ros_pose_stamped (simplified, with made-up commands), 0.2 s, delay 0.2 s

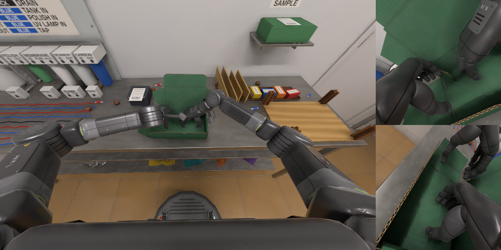R 492 -22 17, 1 1 -100, 10 100 1, 58, tips 16 8 124, 21 81 125, 4 82 125, -12 83 122, -27 86 109. L 489 96 68, 12 -1 -99, -99 4 -12, 61, tips 15 -9 124, 21 -85 126, 4 -85 125, -12 -86 122, -27 -88 109. Base. Head -1 51. Camera 84 -2 574, 59 -1 -80, -2 -100 0
right_pose: {position: {x: 0.4916, y: -0.0219, z: 0.0168}, orientation: {x: 0.048, y: 0.999, z: 0.004, w: 0.007}}
right_gripper: {position: 0.0585}
right_thumb: {thumb_x: 0.0158, thumb_y: 0.0080, thumb_z: 0.1237}
right_index: {index_x: 0.0213, index_y: 0.0813, index_z: 0.1249}
right_middle: {middle_x: 0.0044, middle_y: 0.0817, middle_z: 0.1249}
right_ring: {ring_x: -0.0125, ring_y: 0.0834, ring_z: 0.1217}
right_little: {little_x: -0.0272, little_y: 0.0859, little_z: 0.1089}
left_pose: {position: {x: 0.4887, y: 0.0956, z: 0.0676}, orientation: {x: -0.692, y: 0.719, z: -0.043, w: 0.041}}
left_gripper: {position: 0.0615}
left_thumb: {thumb_x: 0.0148, thumb_y: -0.0086, thumb_z: 0.1243}
left_index: {index_x: 0.0212, index_y: -0.0853, index_z: 0.1255}
left_middle: {middle_x: 0.0042, middle_y: -0.0849, middle_z: 0.1251}
left_ring: {ring_x: -0.0121, ring_y: -0.0859, ring_z: 0.1217}
left_little: {little_x: -0.0274, little_y: -0.0883, little_z: 0.1094}
base: {forward: 0.0000, left: 0.0000, turn_left: 0.000}
head: {pan: -0.017, tilt: 0.895}

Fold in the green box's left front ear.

right_pose: {position: {x: 0.4885, y: -0.0249, z: -0.0022}, orientation: {x: 0.048, y: 0.999, z: 0.004, w: 0.004}}
right_gripper: {position: 0.0566}
right_thumb: {thumb_x: 0.0147, thumb_y: 0.0107, thumb_z: 0.1242}
right_index: {index_x: 0.0213, index_y: 0.0826, index_z: 0.1253}
right_middle: {middle_x: 0.0043, middle_y: 0.0828, middle_z: 0.1256}
right_little: {little_x: -0.0272, little_y: 0.0857, little_z: 0.1088}
left_pose: {position: {x: 0.4422, y: 0.1642, z: 0.0856}, orientation: {x: -0.687, y: 0.715, z: -0.093, w: 0.090}}
left_gripper: {position: 0.0616}
left_thumb: {thumb_x: 0.0150, thumb_y: -0.0090, thumb_z: 0.1243}
left_index: {index_x: 0.0213, index_y: -0.0856, index_z: 0.1255}
left_middle: {middle_x: 0.0043, middle_y: -0.0852, middle_z: 0.1252}
left_ring: {ring_x: -0.0121, ring_y: -0.0861, ring_z: 0.1217}
left_little: {little_x: -0.0273, little_y: -0.0878, little_z: 0.1094}
